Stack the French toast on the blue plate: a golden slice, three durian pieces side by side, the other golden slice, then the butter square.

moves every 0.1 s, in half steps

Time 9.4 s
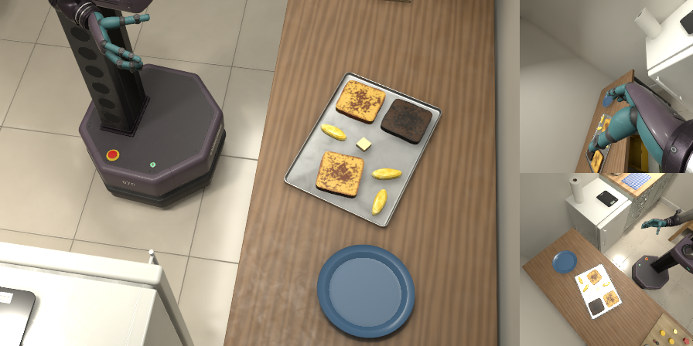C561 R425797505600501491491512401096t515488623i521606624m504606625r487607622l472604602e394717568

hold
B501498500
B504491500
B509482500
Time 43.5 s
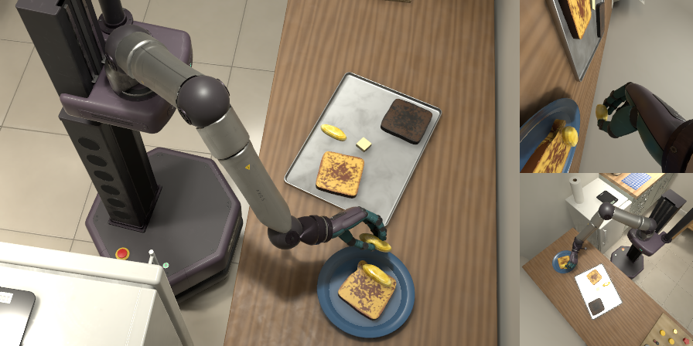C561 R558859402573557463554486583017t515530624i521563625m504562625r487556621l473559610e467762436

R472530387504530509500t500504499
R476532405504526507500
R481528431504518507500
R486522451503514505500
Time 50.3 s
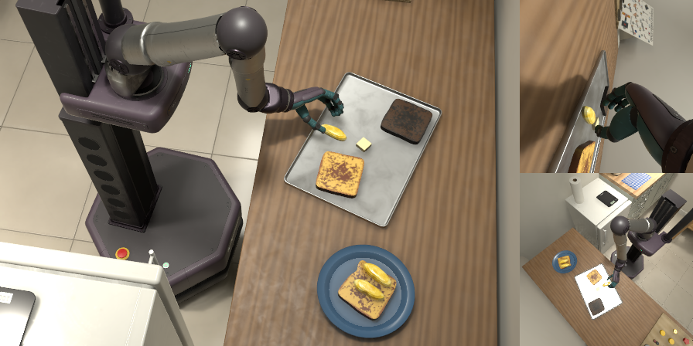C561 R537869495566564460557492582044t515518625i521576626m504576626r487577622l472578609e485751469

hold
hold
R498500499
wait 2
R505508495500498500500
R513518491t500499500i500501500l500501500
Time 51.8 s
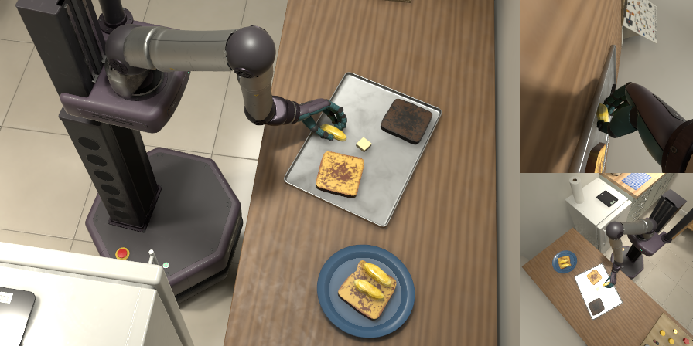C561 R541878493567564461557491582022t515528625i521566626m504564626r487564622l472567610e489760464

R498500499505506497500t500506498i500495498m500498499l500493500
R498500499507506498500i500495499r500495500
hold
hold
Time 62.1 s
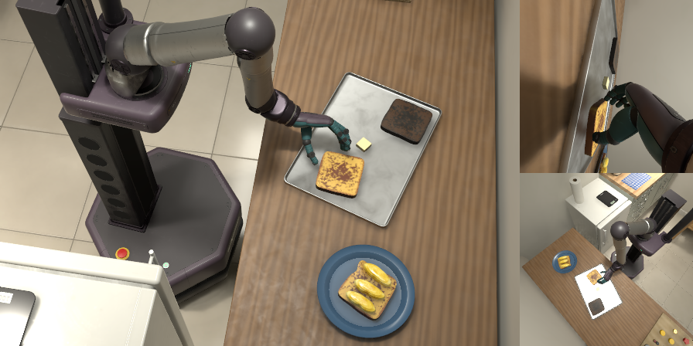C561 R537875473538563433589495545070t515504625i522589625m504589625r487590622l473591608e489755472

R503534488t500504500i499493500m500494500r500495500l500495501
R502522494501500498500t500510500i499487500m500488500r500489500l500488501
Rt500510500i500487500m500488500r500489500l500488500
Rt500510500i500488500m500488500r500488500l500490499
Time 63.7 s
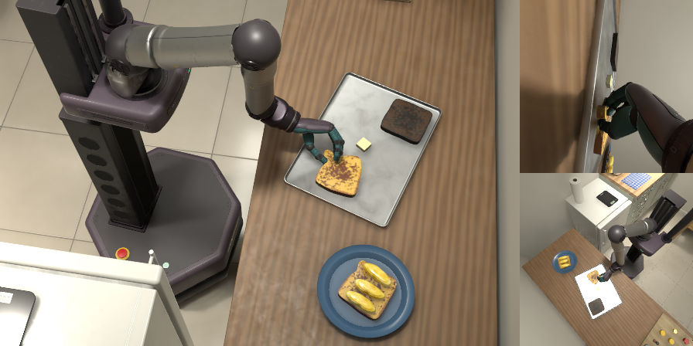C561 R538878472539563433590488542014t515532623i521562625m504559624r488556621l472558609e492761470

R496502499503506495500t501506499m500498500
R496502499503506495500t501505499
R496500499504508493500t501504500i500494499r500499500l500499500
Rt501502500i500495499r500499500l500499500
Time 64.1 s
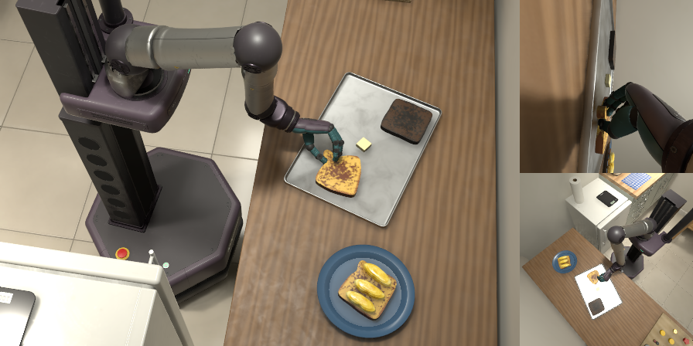C561 R538878472539563433591484538013t515532623i521561625m504558625r488554622l472556609e493763469

Rt501501500
Rt501501500i500496499m500498500r500498500l500498500
Rt501501500
Rt501500500m500499500
Rt501501500m500499500
hold
Rt501501500i500497500
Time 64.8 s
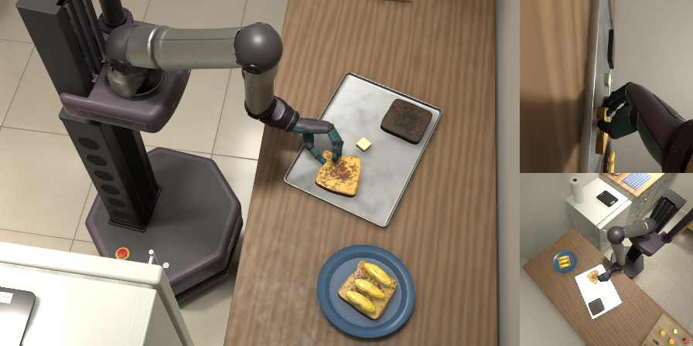C561 R538878472539563433591483537015t514529624i521560626m504557625r488552622l472554609e493763469

R497494497502500501500
R500482494505500503500r500499500
R503462488511500507500t501502500i500496499m500498500l500499500e462448480
R507440483518500511500
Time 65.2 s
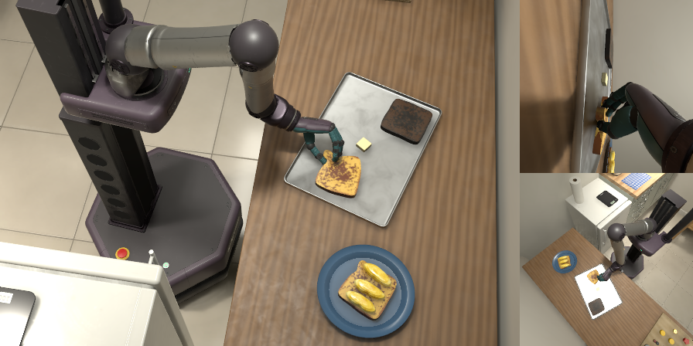C561 R538875471537566435592484537015t514528625i521560626m504556625r488551622l472554609e491760468

R511424476524500512500t501503500r500499500
R514414471527500513500l500499500
R520410464529500516500t500504499m500499500r500499500
R523404459532500519500i500496499r500499500
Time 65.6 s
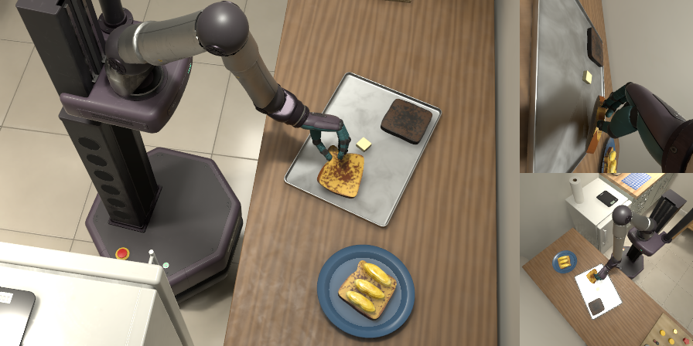C561 R541862467531578446593487534014t515528625i521559626m504555625r488550622l472552609e477743465

R525396453534500521500
R526390449536500522500
R522390448532500519500
R518398449525500515500
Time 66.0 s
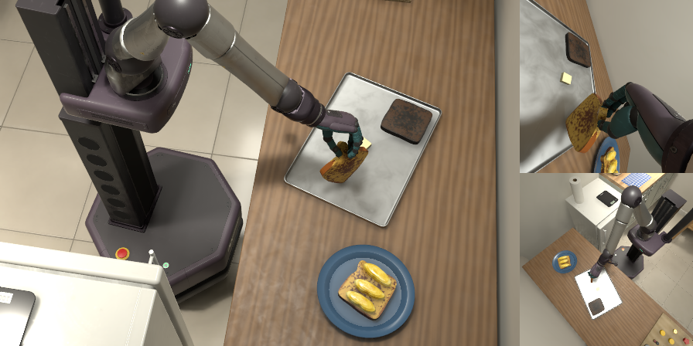C561 R545846459522590462594491532012t514529624i522558626m504554625r488550622l472552609e459730464

R515412436518504509500
R517428413511508505500
R519446389506512502500
R522460371502514501500
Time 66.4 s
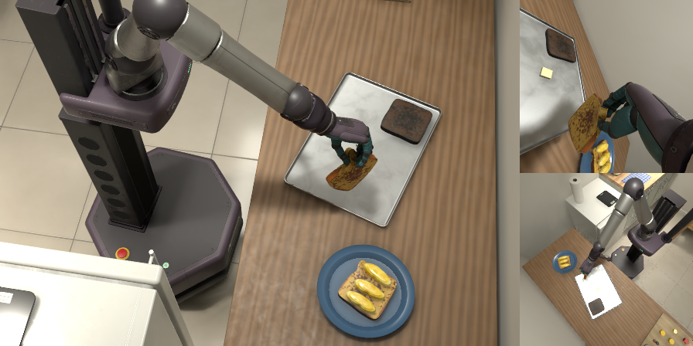C561 R548834445517593467596492527012t514529624i522558626m504554625r488550622l472552609e450727461

R522472363500516500500
R521480357500516500500
R521486357500516500500
R521492357500516500500
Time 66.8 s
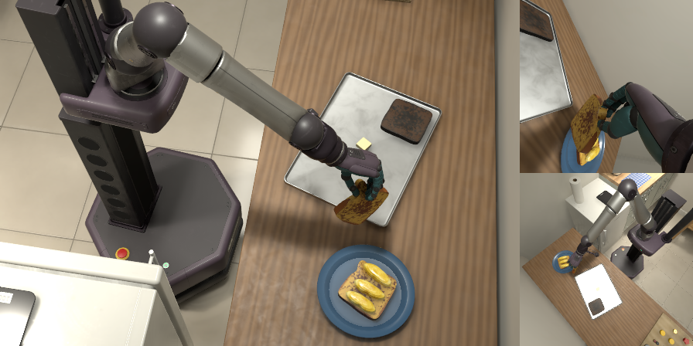C561 R552831422514593466598492518012t514529624i522558626m504554625r488550622l472552609e450731454

R521496357498516499500
R523500357498516499500e530548456
R523502357498516499500e534554457
R523506359499516498500e538562456
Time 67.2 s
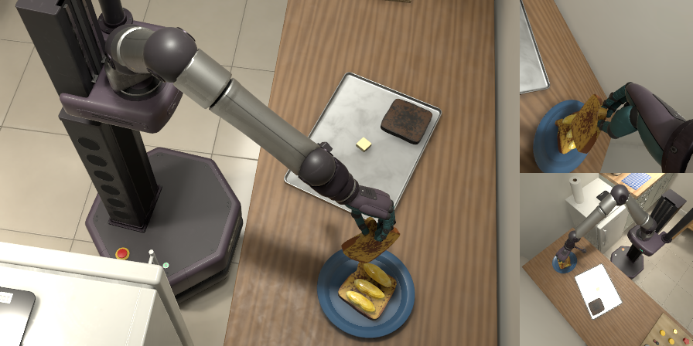C561 R555832398510593465599493509012t514529624i522558626m504554625r488550622l472552609e454739446

R522508361499516498500
R522508363500516500500
R519508373500514500500
R517514389498512499500
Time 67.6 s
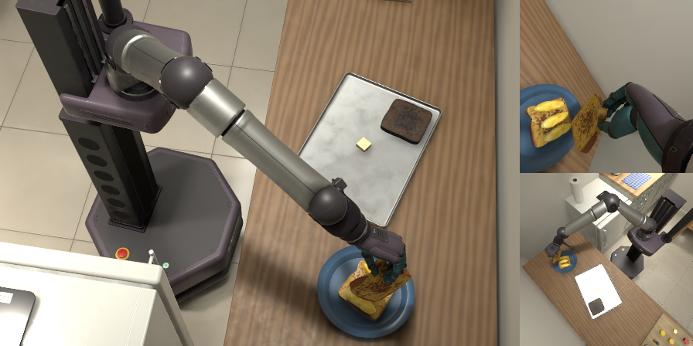C561 R559834376507593464600492501012t514529624i522558626m504554625r488550622l472552609e460751439

R511526418498510499500
R507542450
R502552484496504499500
R496554515492502498500
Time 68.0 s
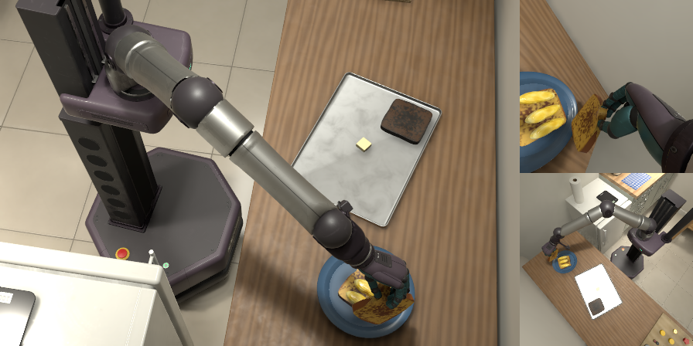C561 R560841367506593463600492497012t514529624i522558626m504554625r488550622l472552609e464760435

R490550547486500496500
R486550575479500494500
R484554593470500494500
R481566603462500494500
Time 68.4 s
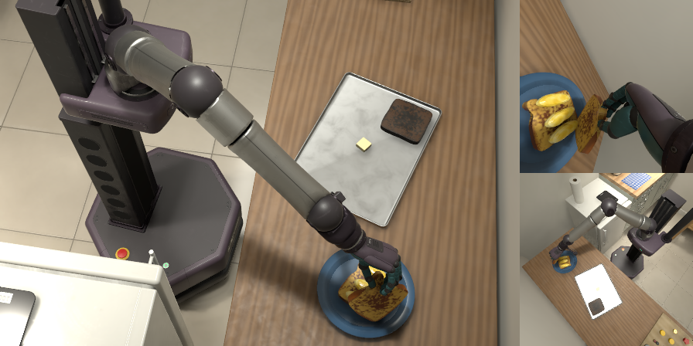C561 R559849378509587452599489498012t514529624i522558626m504554625r488550622l472552609e465756438

R480572598456500493500
R481574588455500492500t501503500
R483572572456500493500
R487568559460500494500l500499500e569538545
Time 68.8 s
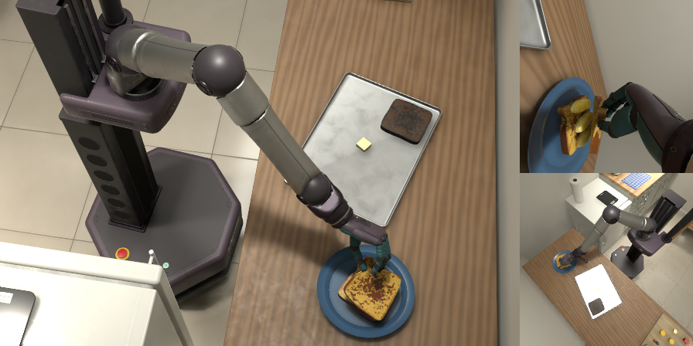C561 R556861391512573432599485502012t514529625i522558626m504554625r488550622l472552609e475754449

R488562544470500494500m500499500r500499500
R491550533480500497500
R492536523i499498500m500501500r500502500l500501500
Rt501497499i500505500m500509500r499512501l499509501
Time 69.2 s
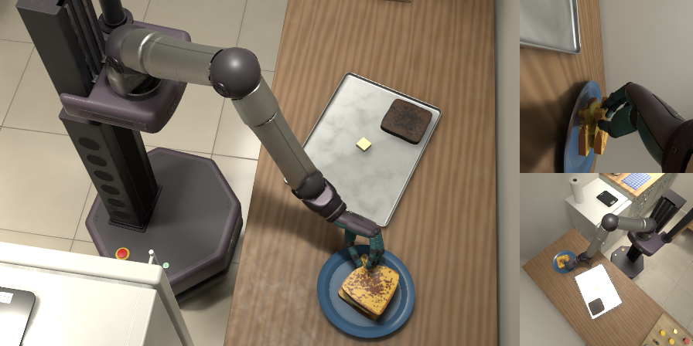C561 R555869396513565425599484503012t514530625i521559626m504554625r487551622l472552609e482760452

Rt501492500i500513500m500512500r499523502l500517501
Rt500490500i500515499m500515500r501517500l501518500
Rm500513500r501508498l501512499
Rt500496500r501506498l501508499
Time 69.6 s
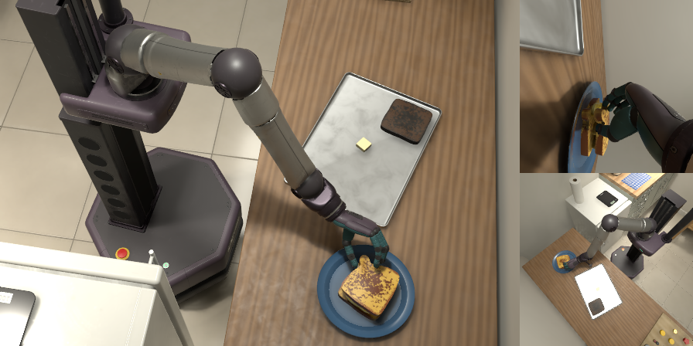C561 R555870397513564425599484504038t515520625i521574625m504572625r488569621l472571609e483761452

Rl500506499
hold
hold
Rl500501500
hold
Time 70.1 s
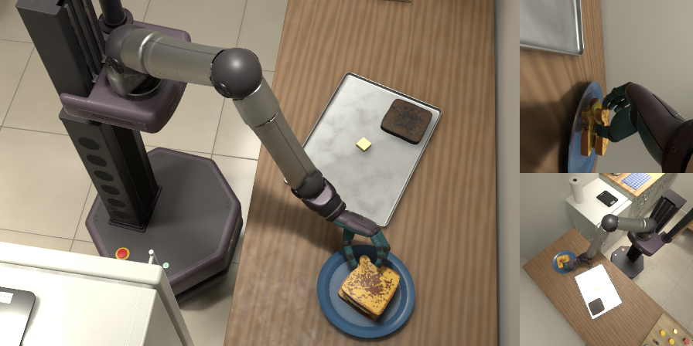C561 R555870397513564425599484503040t515519625i521574625m504574625r488574621l472577609e483761452

hold
R499486504504500501500
R497472510506500502500
R498452524510498501500
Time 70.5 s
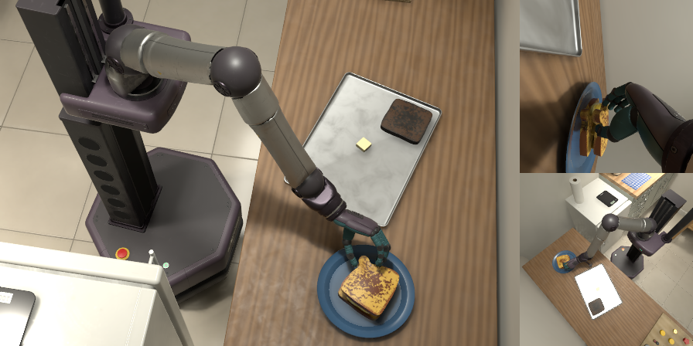C561 R555868397513566426599484503040t515519625i521574625m504574625r488574621l472577609e482759453

R496444540508494502500
R496450561500488500500
R496462579492484500500m500501500r500501500
R496476600484478498500
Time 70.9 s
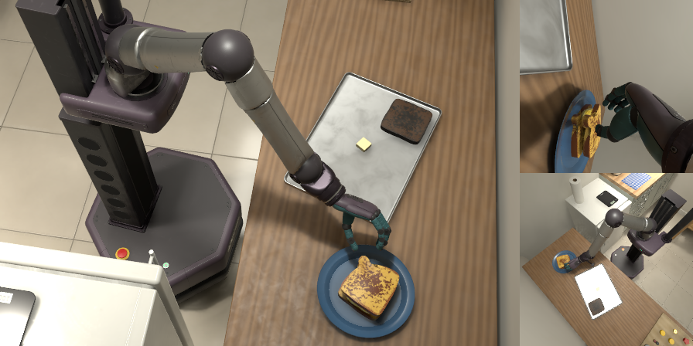C561 R555860406517567427598485508041t515519625i521575625m504574625r488575621l472577609e479751457

R497482619482474497500
R496486631482470497500e508480539
R496490640485468500500
R496492642489466501500
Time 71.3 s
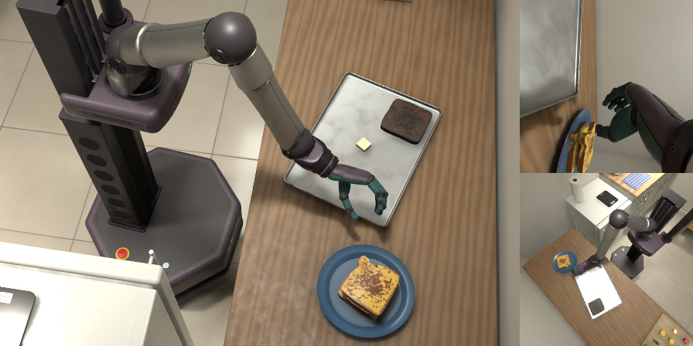C561 R555858426529559425596485525041t515519625i521575625m504575625r488575621l472577609e480747464

R498494642491466502500
R498498642496466501500
R498502642499466504500i500501500l500501500e506492533
R498510640503466505500
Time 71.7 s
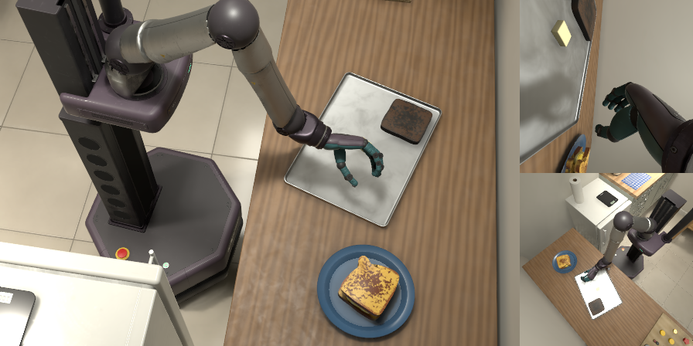C561 R556857449543557430589487544041t515519625i521575625m504575625r488575621l472577609e482745471

R497518638504466507500
R498530632504468507500
R498540626504470507500
R498546609504474507500
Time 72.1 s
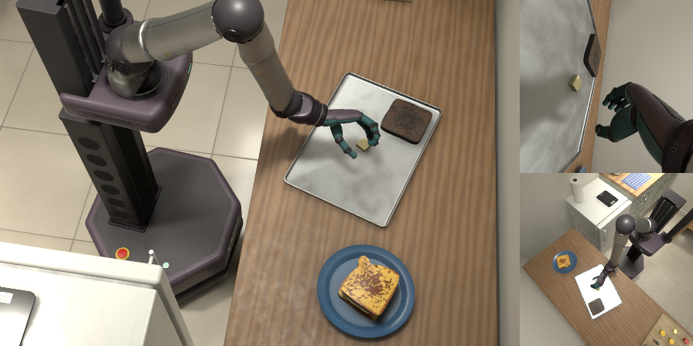C561 R556862472552560440580490559041t515519625i521575625m504575625r488575621l472578609e484746476

R497544590503478505500
R497538565503482505500
R498530547501488502500
R497518526501492502500
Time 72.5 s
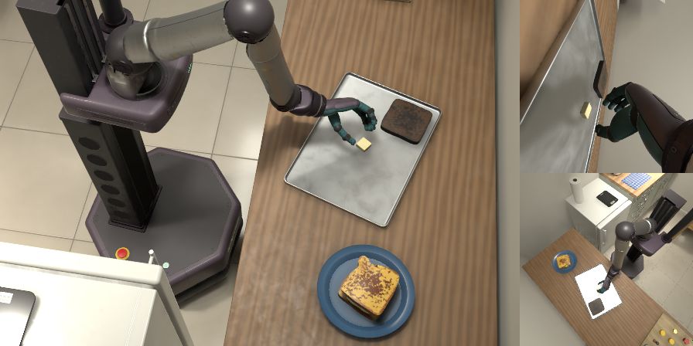C561 R557868485557562446573491567041t515519625i521575625m504575625r488575621l472578609e489751479

hold
hold
hold
hold
R506508493t500499500m500501500r500501500
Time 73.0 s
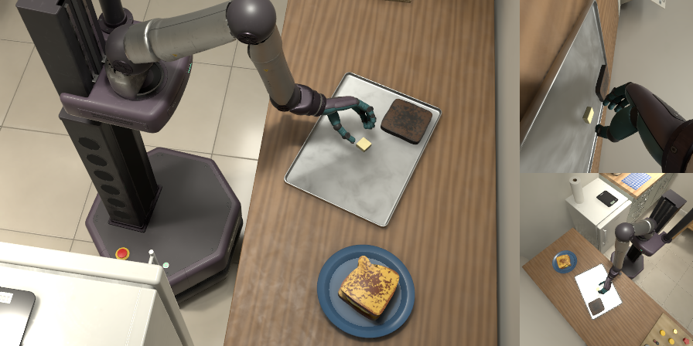C561 R557870487557563448572492569041t515519625i521575625m504575625r488575621l472578609e490752479

R512518487e510524484
R518530480
R520538478
R514540485
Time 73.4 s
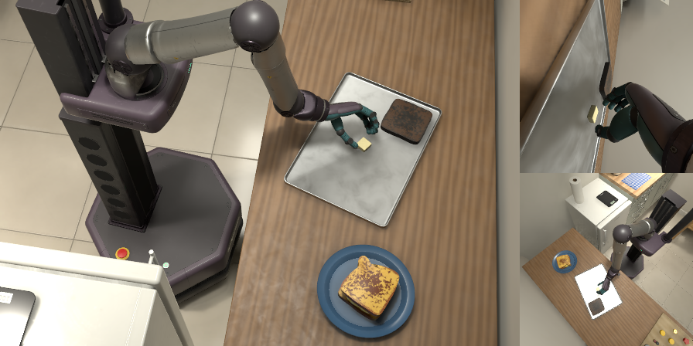C561 R559874484557563447572492569043t515518625i521575625m504576625r488576621l472578609e492756476

R508534492t500507500i500494500m500494500r500495500l500494500
R502522494502500499500t500503500i500499500m500499500r500494500
R499510498503502497500t500505499i500498500m500499500r500494500l500495500
Rt500505500i500495500m500495500r500496500l500495500
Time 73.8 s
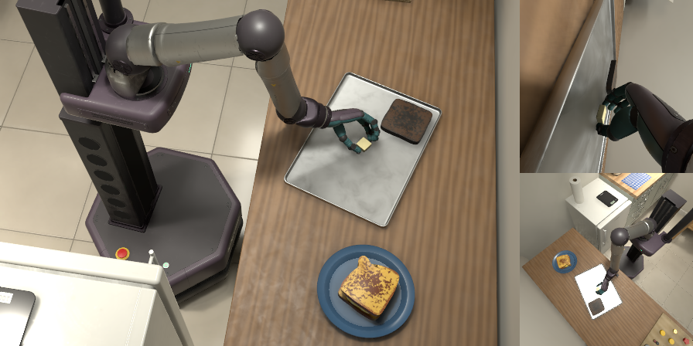C561 R561878483557563448572491568036t514522624i521573625m504574625r488570621l472572609e494761475

R498500499505504497500i500495500m500495500r500496500l500495500
R498500499505506495500i500495500m500495500r500496500
R499500498505506495500t501501500i500499500m500499500r500495500l501497500
Rt501505499i500497500m500498500l501497500
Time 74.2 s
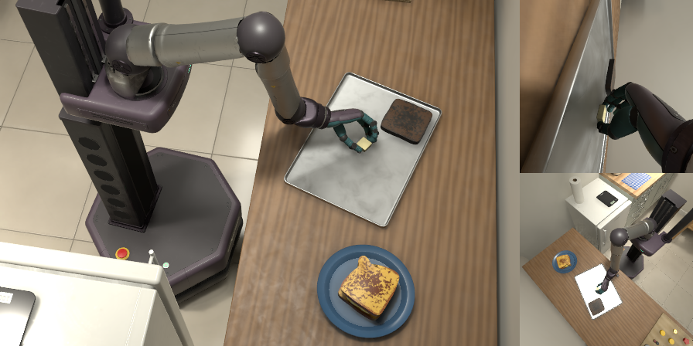C561 R561878483558563448574487566027t514526625i521569626m504568625r488565621l472567609e494762475

R499500498502502499500r500497500l500497500
Rt502505499i500496499
Rr500498500
Rt502504499l500499500
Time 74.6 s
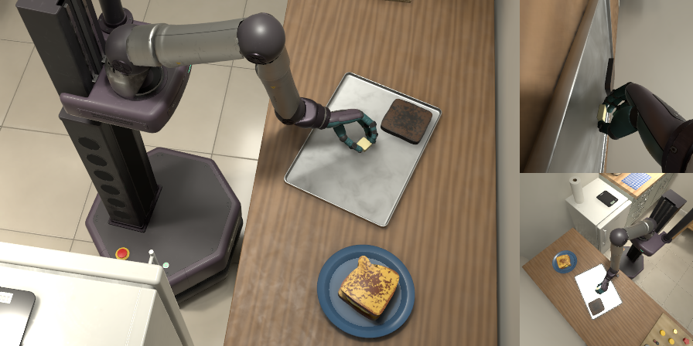C561 R561878483557563448574486565024t514528624i521568625m504567625r488562621l472564609e494762474

hold
Rm500499500
hold
R496492499
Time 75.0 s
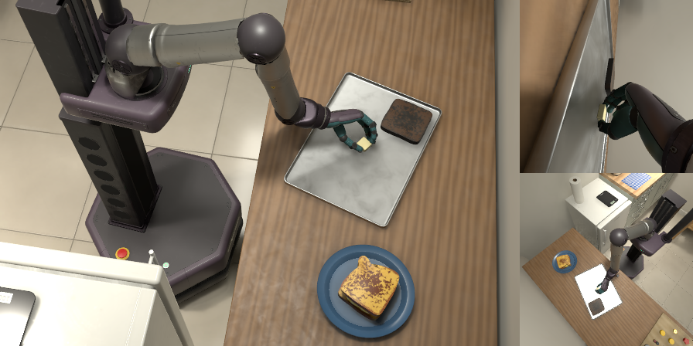C561 R561878483557563448574486565023t514529624i521568625m504566625r488561621l472563609e494762474

R496482499501500498500
R495462495t501502500
R493442486499500498500
R490428466497500497500
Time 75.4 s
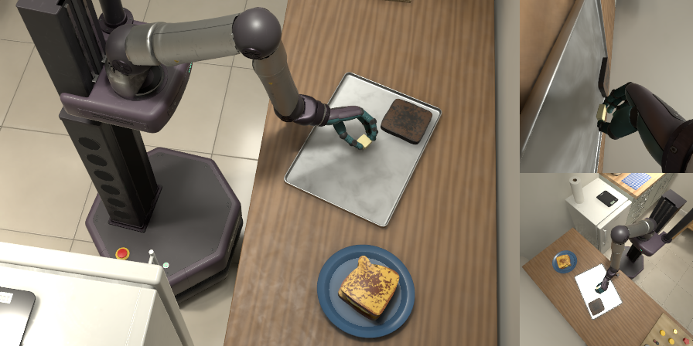C561 R560872482558563448574486565023t515528624i521567625m504566625r488561621l472563609e492758474

R490422444497498495500
R489426416495498495500e443446456
R491438392495496495500
R489454377495496495500
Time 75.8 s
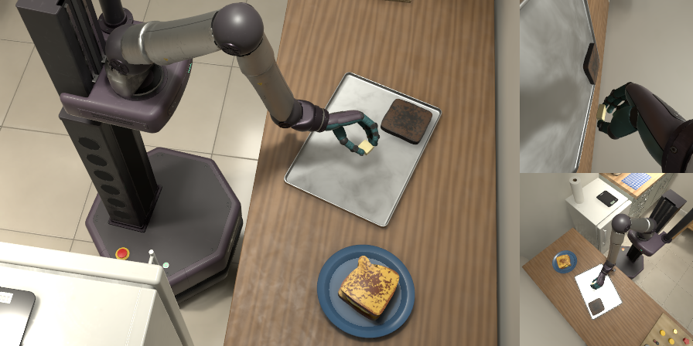C561 R559861468561560447573485567023t515528624i521567625m504566625r488561621l472563609e483748469

R490466367495496495500
R489478363495496495500
R490486359495496495500
R490492359497494495500
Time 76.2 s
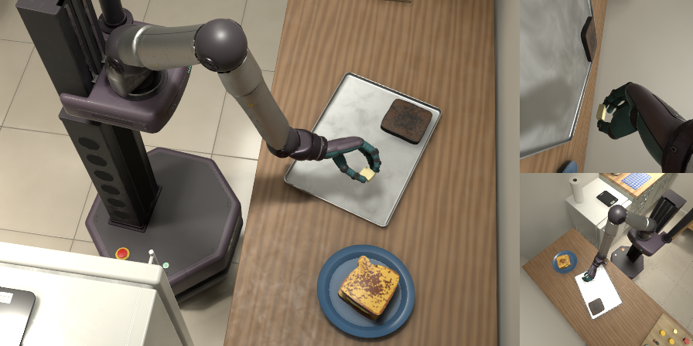C561 R558857446564556447571485569023t515529624i521567625m504566625r488561621l472563609e476747458

R488496356
R488498358498494499500
R488500358500496500500
R488504358501496502500e469534438
